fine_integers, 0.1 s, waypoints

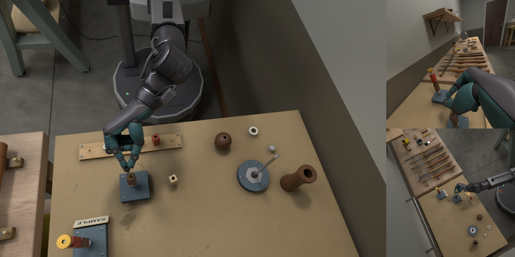R 855 -205 1096, 75 -6 -66, -8 -100 1, 0, tips 15 39 123, 17 52 120, 6 37 87, -8 31 78, -18 32 70. Base. Camera 1041 -157 1616, -41 20 -89, 22 97 11
85502,-20497,109554,28297,-1096,12713,0,1546,3897,12280,1735,5199,11990,605,3651,8709,-845,3099,7842,-1831,3196,7025,0,0,0

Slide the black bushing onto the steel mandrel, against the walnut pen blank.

85502,-20497,108354,28374,-1147,12624,40,1639,5457,11689,1861,4538,11778,605,3450,8309,-845,2999,7442,-1681,3146,6675,-64,-9,1
